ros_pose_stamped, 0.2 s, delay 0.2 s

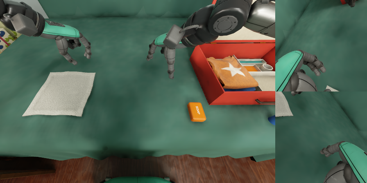R 582 -79 173, 0 1 -100, 83 56 0, 96, tips 15 -11 123, 23 103 125, 7 106 125, -10 40 66, -21 39 59. L 621 211 176, 1 0 -100, -76 65 0, 37, tips 15 -21 124, 24 -72 125, 6 -73 125, -10 -40 66, -21 -39 60. Base. Head 0 27. Camera 294 0 437, 56 0 -83, 0 -100 0
right_pose: {position: {x: 0.5824, y: -0.0794, z: 0.1733}, orientation: {x: -0.469, y: -0.883, z: -0.003, w: 0.001}}
right_gripper: {position: 0.0960}
right_thumb: {thumb_x: 0.0150, thumb_y: -0.0111, thumb_z: 0.1234}
right_index: {index_x: 0.0235, index_y: 0.1033, index_z: 0.1251}
right_middle: {middle_x: 0.0066, middle_y: 0.1055, middle_z: 0.1255}
right_ring: {ring_x: -0.0100, ring_y: 0.0404, ring_z: 0.0657}
right_little: {little_x: -0.0214, little_y: 0.0392, little_z: 0.0594}
left_pose: {position: {x: 0.6208, y: 0.2111, z: 0.1755}, orientation: {x: -0.419, y: 0.908, z: -0.001, w: 0.003}}
left_gripper: {position: 0.0365}
left_thumb: {thumb_x: 0.0155, thumb_y: -0.0208, thumb_z: 0.1241}
left_index: {index_x: 0.0236, index_y: -0.0721, index_z: 0.1255}
left_middle: {middle_x: 0.0063, middle_y: -0.0726, middle_z: 0.1253}
left_ring: {ring_x: -0.0101, ring_y: -0.0400, ring_z: 0.0661}
left_little: {little_x: -0.0211, little_y: -0.0391, little_z: 0.0595}
base: {forward: 0.0000, left: 0.0000, turn_left: 0.000}
head: {pan: -0.001, tilt: 0.479}

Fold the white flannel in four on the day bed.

right_pose: {position: {x: 0.5655, y: -0.0516, z: 0.1594}, orientation: {x: -0.419, y: -0.908, z: -0.003, w: 0.002}}
right_gripper: {position: 0.0774}
right_thumb: {thumb_x: 0.0151, thumb_y: 0.0026, thumb_z: 0.1243}
right_index: {index_x: 0.0235, index_y: 0.0912, index_z: 0.1252}
right_middle: {middle_x: 0.0066, middle_y: 0.0938, middle_z: 0.1255}
right_ring: {ring_x: -0.0100, ring_y: 0.0408, ring_z: 0.0662}
right_little: {little_x: -0.0208, little_y: 0.0394, little_z: 0.0594}
left_pose: {position: {x: 0.6285, y: 0.2187, z: 0.1667}, orientation: {x: -0.369, y: 0.930, z: -0.001, w: 0.003}}
left_gripper: {position: 0.0422}
left_thumb: {thumb_x: 0.0155, thumb_y: -0.0178, thumb_z: 0.1241}
left_index: {index_x: 0.0236, index_y: -0.0751, index_z: 0.1255}
left_middle: {middle_x: 0.0063, middle_y: -0.0756, middle_z: 0.1253}
left_ring: {ring_x: -0.0102, ring_y: -0.0400, ring_z: 0.0655}
left_little: {little_x: -0.0216, little_y: -0.0389, little_z: 0.0596}
base: {forward: 0.0000, left: -0.0002, turn_left: 0.000}
